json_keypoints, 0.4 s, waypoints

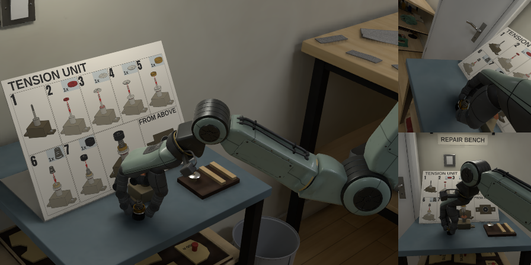R 186 596 31, 2 4 -100, 40 92 4, 23, tips 20 33 148, 31 74 151, 8 76 150, -14 50 72. Base. Camera -924 693 850, 86 -16 -49, -14 -99 8
{"arm": {"points": [184.6, 591.9, 151.3, 177.7, 576.5, 30.5, 195.1, 616.2, 32.2], "thumb": [20.2, 32.8, 148.2], "index": [30.6, 74.4, 150.6], "middle": [8.4, 76.1, 149.9], "ring": [-13.5, 49.6, 72.4]}, "base": [0.0, 0.0, 0.000]}

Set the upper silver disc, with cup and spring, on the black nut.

{"arm": {"points": [184.6, 591.8, 146.1, 180.7, 583.4, 25.6, 192.1, 609.7, 26.8], "thumb": [20.7, 36.9, 147.4], "index": [29.9, 71.4, 149.4], "middle": [8.4, 74.6, 149.5], "ring": [-13.5, 49.6, 72.1]}}
